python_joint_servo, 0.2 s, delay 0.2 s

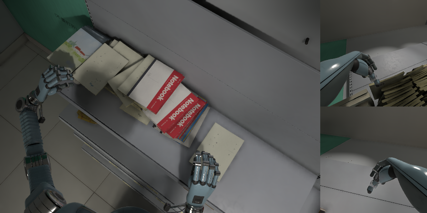R joints -3 18 -17 126 -165 -13 -167, 453 -60 206, 82 56 -15, 21 -3 98, 41, tips 16 60 128, 25 117 127, 6 117 127, -11 119 123, -27 121 106. L joints 7 41 51 52 142 -89 -93, 403 537 133, 84 -47 -26, -22 14 -97, 42, tips 16 -60 127, 25 -119 127, 7 -118 128, -11 -119 123, -27 -122 106. Torso joints 525. Camera 200 -104 1192, 30 25 -92, 63 -78 0
right.servo_j([-0.053, 0.315, -0.293, 2.203, -2.879, -0.229, -2.908])
right.gripper.move(0.041)
right.move_thumb(0.016, 0.060, 0.128)
right.move_index(0.025, 0.117, 0.127)
right.move_middle(0.006, 0.117, 0.127)
right.move_ring(-0.011, 0.119, 0.123)
right.move_little(-0.027, 0.121, 0.106)
left.servo_j([0.128, 0.710, 0.897, 0.907, 2.482, -1.558, -1.621])
left.gripper.move(0.042)
left.move_thumb(0.016, -0.060, 0.127)
left.move_index(0.025, -0.119, 0.127)
left.move_middle(0.007, -0.118, 0.128)
left.move_ring(-0.011, -0.119, 0.123)
left.move_little(-0.027, -0.122, 0.106)
torso.move(0.525)

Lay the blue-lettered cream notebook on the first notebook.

right.servo_j([-0.053, 0.316, -0.294, 2.200, -2.879, -0.233, -2.908])
right.gripper.move(0.040)
right.move_thumb(0.016, 0.061, 0.128)
right.move_ring(-0.011, 0.118, 0.123)
left.servo_j([0.204, 0.724, 0.897, 0.691, 2.489, -1.707, -1.726])
left.move_little(-0.028, -0.122, 0.106)
torso.move(0.526)
